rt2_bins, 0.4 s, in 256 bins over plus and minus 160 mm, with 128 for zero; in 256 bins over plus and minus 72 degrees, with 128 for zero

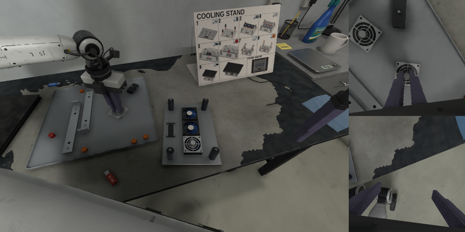R 392 -295 168, 0 0 -100, 0 -100 0, 128. L 463 340 21, 0 0 -100, 3 -100 0, 13. Base. Head 15 52. Camera 143 19 469, 60 16 -78, 25 -97 0

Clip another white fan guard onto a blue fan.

0 128 128 128 128 128 128 0 128 121 157 128 128 132 254 128 128 128 128 128
